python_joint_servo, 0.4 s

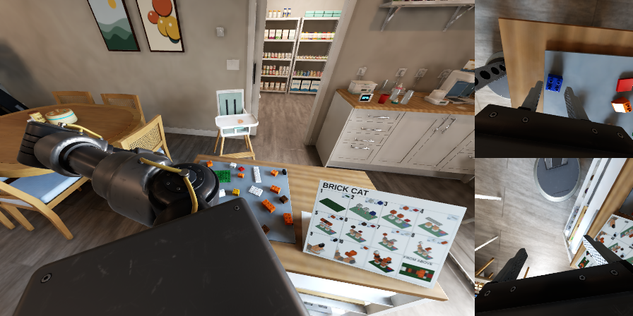R joints 126 22 -93 132 -74 32 -156, 365 -129 369, 0 0 -100, 0 100 0, 110. L joints 84 138 -128 131 -54 -22 34, 1 532 56, 0 0 -100, 65 76 0, 44. Torso joints 803. Base. Head 67 39. Camera 84 79 690, 30 72 -63, 92 -39 0
right.servo_j([2.203, 0.388, -1.617, 2.312, -1.293, 0.558, -2.723])
right.gripper.move(0.110)
left.servo_j([1.471, 2.400, -2.234, 2.286, -0.934, -0.391, 0.589])
left.gripper.move(0.044)
torso.move(0.803)
base.move(0.000, 0.000, 0.000)
head.move(1.171, 0.679)

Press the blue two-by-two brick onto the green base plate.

left.servo_j([1.521, 2.387, -2.300, 2.246, -0.912, -0.416, 0.578])
